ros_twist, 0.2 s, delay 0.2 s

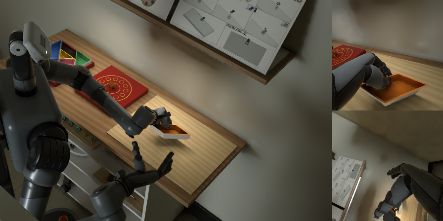R 355 -317 406, 53 84 13, 82 -48 -31, 96, tips 17 -13 122, 29 106 123, 6 107 125, -18 107 121. L 626 27 81, 50 -23 -83, -41 -91 1, 0, tips 16 -40 123, 24 -54 125, 6 -54 124, -13 -41 58. Base. Camera -78 -1035 1399, 39 61 -69, 89 -44 12

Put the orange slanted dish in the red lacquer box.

right_twist: {linear: {x: 0.000, y: 0.000, z: 0.000}, angular: {x: 0.00, y: 0.00, z: 0.00}}
right_gripper: {position: 0.096}
right_thumb: {thumb_x: 0.000, thumb_y: 0.000, thumb_z: 0.000}
right_index: {index_x: 0.000, index_y: 0.000, index_z: 0.000}
right_middle: {middle_x: 0.000, middle_y: 0.000, middle_z: 0.000}
right_ring: {ring_x: 0.000, ring_y: 0.000, ring_z: 0.000}
left_twist: {linear: {x: 0.017, y: -0.013, z: 0.009}, angular: {x: -0.01, y: 0.04, z: -0.93}}
left_gripper: {position: 0.000}
left_thumb: {thumb_x: 0.000, thumb_y: 0.000, thumb_z: 0.000}
left_index: {index_x: 0.000, index_y: 0.000, index_z: 0.000}
left_middle: {middle_x: 0.000, middle_y: 0.000, middle_z: 0.000}
left_ring: {ring_x: -0.001, ring_y: -0.005, ring_z: -0.005}
cmd_vel: {linear: {x: 0.000, y: 0.000}, angular: {z: 0.00}}
